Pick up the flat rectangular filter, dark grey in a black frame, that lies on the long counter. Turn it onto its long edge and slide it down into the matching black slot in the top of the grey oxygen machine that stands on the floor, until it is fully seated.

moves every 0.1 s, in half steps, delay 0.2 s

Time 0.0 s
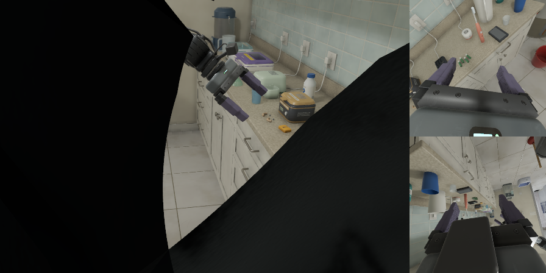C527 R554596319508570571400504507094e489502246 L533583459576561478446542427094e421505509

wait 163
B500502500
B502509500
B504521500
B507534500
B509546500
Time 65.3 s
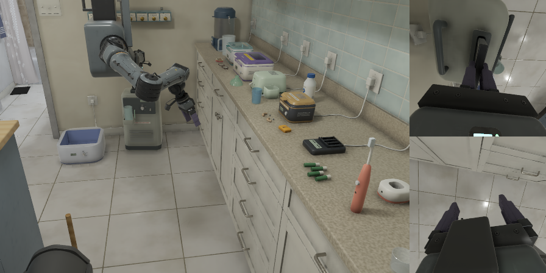C527 R486681651537593507547488413094e444610576 L369709917500600500503500400016e375643828

hold
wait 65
L500502500
L500508500
L500512500
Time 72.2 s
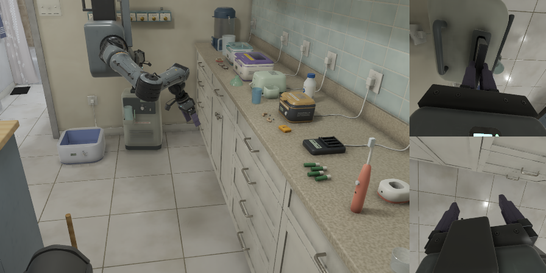C527 R486681651537593507547488413094e444610576 L369710917500600500503500400016e375643828

L501516502
L501520502502500499500
L500522500
L499526498
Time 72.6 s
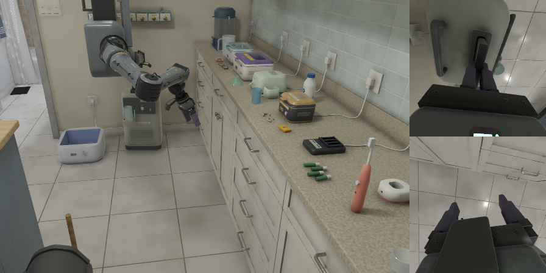C527 R486681651537593507547488413094e444610576 L369712917500600499503499400016e375643829

L500524500
L501518502
L500514500
L500510500
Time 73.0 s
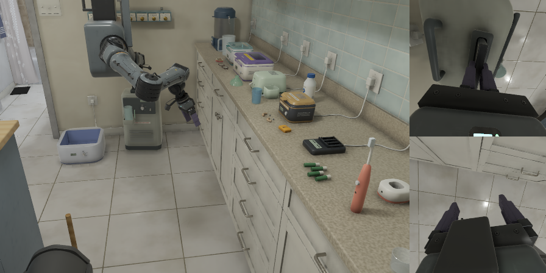C527 R486681651537593507547488413094e444610576 L369718917500600500503500400016e375642830

hold
hold
L500510496500500500500
hold
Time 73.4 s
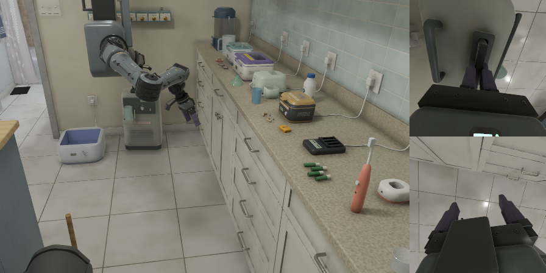C527 R486681651537593507547488413094e444610576 L369718917500600500503500400016e375640831

hold
L499504498500500500534
L500496500
L500478500
L500456500
L501436493504500500500
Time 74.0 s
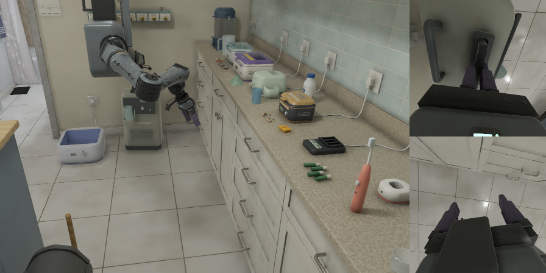C527 R486681651537593507547488413094e444610576 L369718917501600500503500400016e375640831

L504428482510500501500
L508444461517500502500
L510464444525500500500
L510472432530500500500
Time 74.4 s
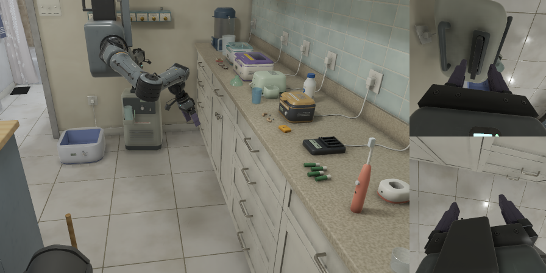C527 R486681651537593507547488413094e444610576 L370703915500600506503506400050e375648824

L511468430530500501500
L512470439529500502500
L509476451523500501500
L506484469514500501500
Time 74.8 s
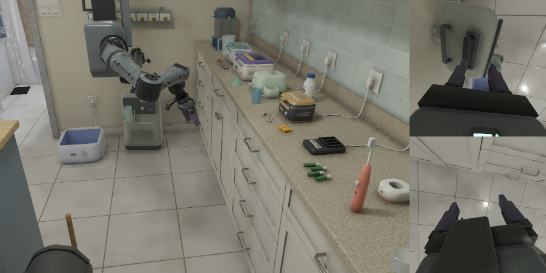C527 R487681651537593507547487413094e444610576 L372696900499596529502529404050e371665803

hold
hold
hold
hold
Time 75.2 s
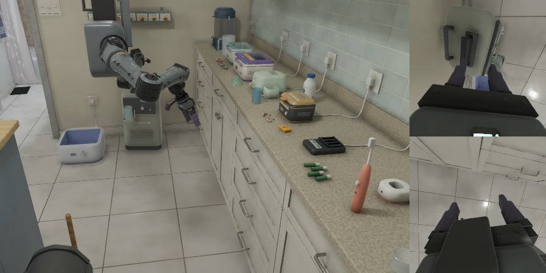C527 R486681651537593507547487413094e444610576 L373693895499593537502537407050e370669791

hold
hold
hold
hold
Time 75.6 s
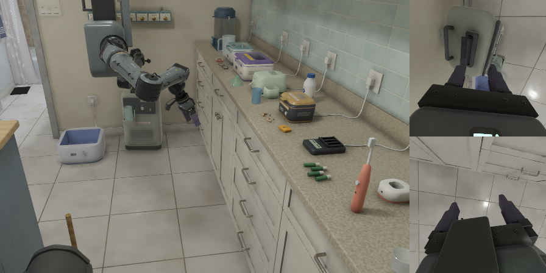C527 R486681651537593507547488413094e444610576 L373693895499593537502537407050e370669791

hold
hold
hold
hold
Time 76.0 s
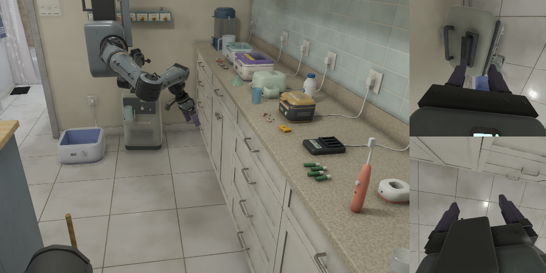C527 R486681651537593507547488413094e444610576 L373693895499593537502537407050e370669791

hold
hold
hold
hold
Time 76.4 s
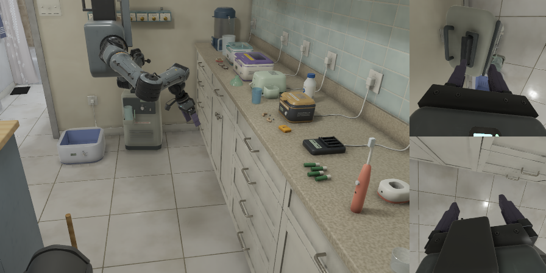C527 R486681651537593507547488413094e444610576 L373693895499593537502537407050e370669791

done
